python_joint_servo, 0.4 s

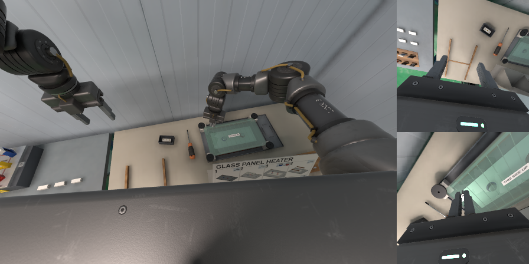R joints 78 11 -108 75 -67 -6 -4, 539 -117 939, -1 0 -100, -37 -93 1, 8. L joints 132 46 -119 136 -72 22 4, 389 303 1248, 0 0 -100, 16 -99 0, 70. Torso joints 922. Base. Camera 117 -4 1601, 49 -3 -87, -6 -100 0
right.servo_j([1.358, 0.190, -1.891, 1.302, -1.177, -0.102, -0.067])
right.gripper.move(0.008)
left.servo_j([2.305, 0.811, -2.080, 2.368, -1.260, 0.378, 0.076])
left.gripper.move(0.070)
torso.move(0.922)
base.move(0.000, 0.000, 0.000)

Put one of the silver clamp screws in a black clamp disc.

right.servo_j([1.346, 0.000, -1.905, 1.020, -1.176, -0.021, -0.139])
right.gripper.move(0.000)
left.servo_j([2.305, 0.810, -2.079, 2.368, -1.259, 0.379, 0.078])
